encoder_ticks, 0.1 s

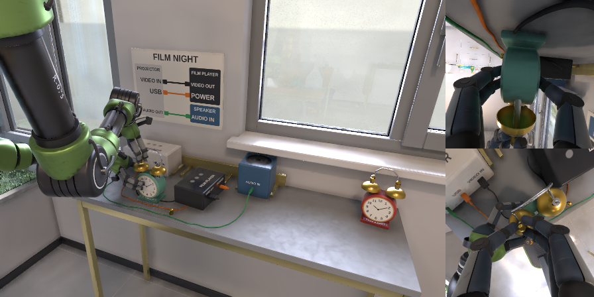R joints -34 12 93 15 -66 136, 535 80 155, 24 -9 -97, -33 -94 1, 4, tips 0 -10 145, 12 10 146, -12 11 146. L joints 5 0 71 83 -40 156, 537 64 66, 16 -90 -41, 98 18 0, 44, tips 0 30 145, 12 -30 146, -12 -30 146. Torso joints 696. Base. Camera -94 -657 578, 78 49 -38, 54 -84 2
1663,2184,3108,2213,1301,3601,4,0,-10,145,12,10,146,-12,11,146,2104,2052,2856,2996,1595,3826,44,0,30,145,12,-30,146,-12,-30,146,696,0,0,2048

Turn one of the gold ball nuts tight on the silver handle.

1611,2200,3086,1978,1337,3942,0,0,-7,144,12,8,145,-12,9,145,2102,2053,2849,2998,1598,3819,29,0,3,135,12,-8,140,-12,-8,140,696,0,0,2048
